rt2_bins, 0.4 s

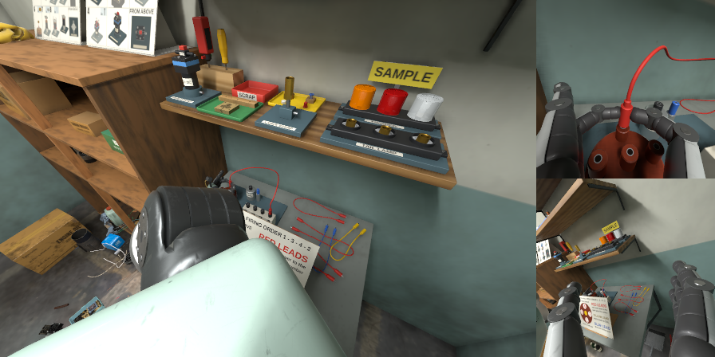R 407 -222 576, 51 86 -7, 80 -50 -34, 126, tips 0 -75 145, 23 74 147, 0 74 147, -23 74 147. L 270 782 123, 95 31 -7, 31 -95 6, 8, tips 0 13 127, 23 -84 143, 0 -12 130, -23 -89 140. Base. Head 61 43. Camera 91 72 810, 35 64 -68, 88 -48 0

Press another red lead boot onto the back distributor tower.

0 128 128 128 128 128 128 0 128 128 128 128 128 128 128 128 128 128 128 128 129 128 125 126 133 128 255 128 128 128 128 128 128 128 128 128 128 128 128 128 128 128 128 128
